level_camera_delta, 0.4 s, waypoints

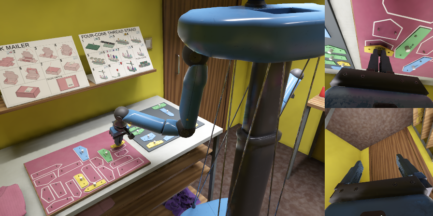R 728 674 1439, -17 82 54, -95 0 -30, 94. L -259 783 1096, -22 94 27, -78 0 -63, 10. Base. Camera 846, -1 46 89, 100 2 0

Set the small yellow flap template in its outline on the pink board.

R500500500498500500500 L500508502500500500490 B499500500
